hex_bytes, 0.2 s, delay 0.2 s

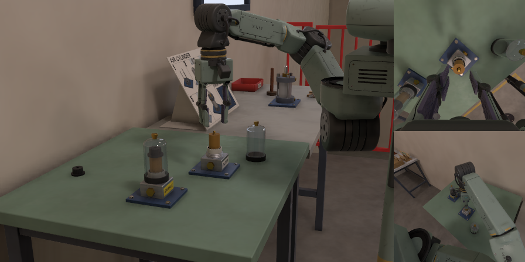R 38 289 1135, 0 100 0, 95 0 31, 41. Base. Camera 434, -1 28 96, 100 2 0

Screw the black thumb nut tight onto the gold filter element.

800800800800800800A7E7F592A745
